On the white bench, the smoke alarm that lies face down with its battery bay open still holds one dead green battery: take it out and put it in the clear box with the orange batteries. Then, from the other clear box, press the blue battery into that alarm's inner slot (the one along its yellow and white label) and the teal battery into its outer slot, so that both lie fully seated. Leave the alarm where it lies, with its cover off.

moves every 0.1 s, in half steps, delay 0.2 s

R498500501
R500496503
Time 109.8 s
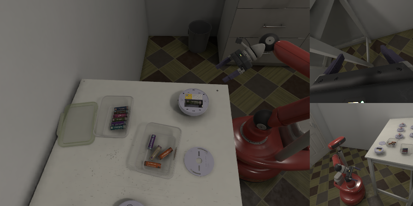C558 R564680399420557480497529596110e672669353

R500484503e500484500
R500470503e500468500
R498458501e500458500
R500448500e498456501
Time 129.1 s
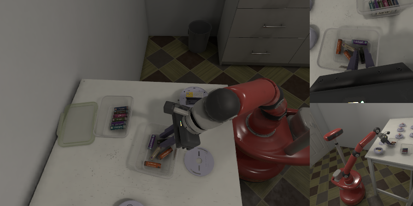C558 R495645303438578496494500600019e590650345

R506506501
R505506496
R508504491
R515502486501500502500
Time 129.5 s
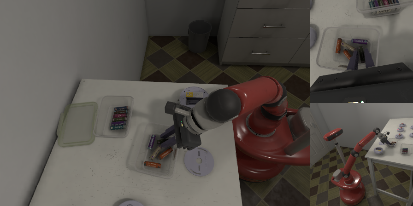C558 R496646303438578496494501600019e592648347

R520500483
R520500483500500503500
R516502485e518494491
R518502487
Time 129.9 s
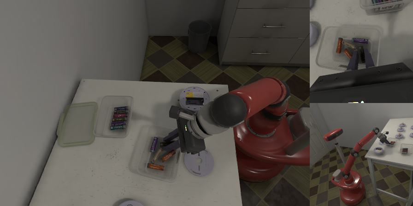C558 R498646300437578496494500600019e594647346

R513500488
R510500493501500502500
hold
hold
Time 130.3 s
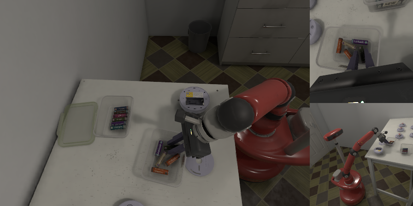C558 R501646297436577496494500600019e597646345

hold
hold
hold
hold
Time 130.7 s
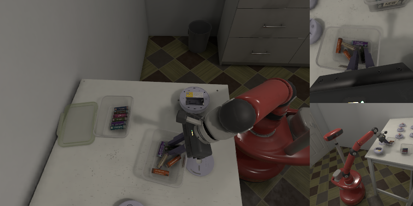C558 R501646297436577496494500600019e598645345

hold
hold
hold
R500494500
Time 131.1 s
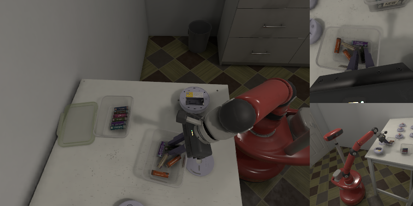C558 R501646297436577496494500600019e598645345

R501482502500500503500
R501460504498500511500
R499442508499500518513
R487438520498502524500
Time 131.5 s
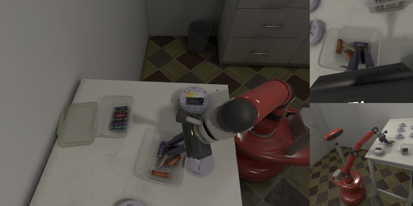C558 R501643297435576496494500600019e597646344

R470446533498502527500
R448462554498502527500
R432480569498502524500
R421492577500502523500
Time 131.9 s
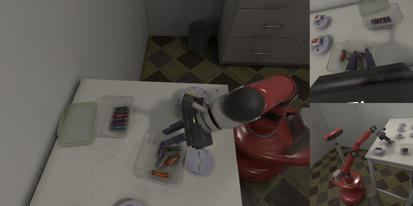C558 R496632302422563496495500600030e599645346

R420494580500502520500
R419498581499504518500
R419500581499504516500
R423504578500506513500
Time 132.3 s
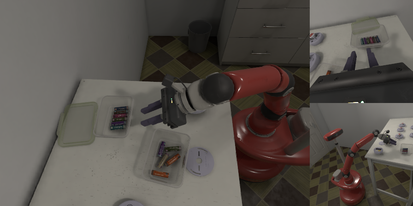C558 R479630319414550498497500600032e599642354

R431504572500506513500
R450504553499504508500
R469500536499504506500
R486498518
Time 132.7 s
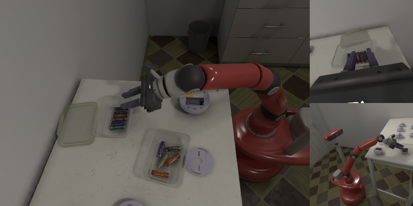C558 R463632334409542501501500600032e591645359

hold
hold
hold
hold
R500500493499502498477
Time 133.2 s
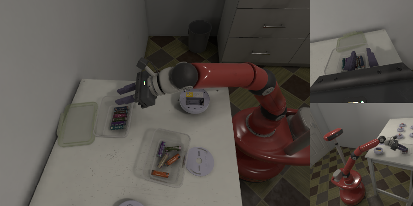C558 R460632338409541502502500600032e588647360

R498504484497504500500
R493510488496504498500
R490510497495502496500
R488518504494500495500
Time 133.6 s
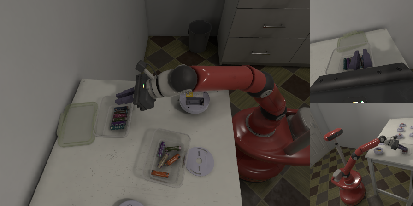C558 R459633335409541503504501600008e586649358

R490524503492498493500
R494524502491496492500
R497522502494496492500
R500518500495498494500
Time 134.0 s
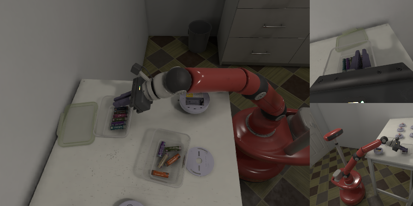C558 R456637335411546501504506600008e582651358

R500516500499500496500
R501512502500500497500
R503508500
hold
